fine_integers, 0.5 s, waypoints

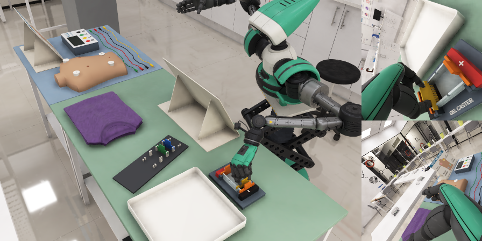R 478 -197 451, 70 67 -24, 69 -72 2, 96, tips 15 -12 123, 21 106 124, 4 106 125, -13 107 122, -28 104 102. L 398 542 67, -18 37 -91, -91 -42 1, 17, tips 14 -24 124, 15 -66 125, 7 -44 65, -10 -42 58, -22 -41 52. Base. Camera 765 1298 987, -13 -77 -62, -99 16 1
47815,-19650,45068,-20130,-8243,-15832,9600,1494,-1204,12306,2111,10566,12424,395,10634,12532,-1255,10669,12162,-2814,10437,10222,39803,54197,6724,-24196,15408,5325,1653,1368,-2359,12390,1503,-6605,12543,671,-4419,6485,-1025,-4236,5751,-2171,-4137,5180,0,0,0

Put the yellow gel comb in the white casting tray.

47834,-19652,45056,-20130,-8243,-15832,9600,1492,-1200,12307,2113,10562,12425,393,10631,12533,-1256,10666,12164,-2815,10434,10224,39863,54189,6214,-24186,15419,5313,136,1385,-3162,12219,1606,-5814,12351,669,-4428,6488,-1054,-4180,5739,-2135,-4139,5166,-4,10,1
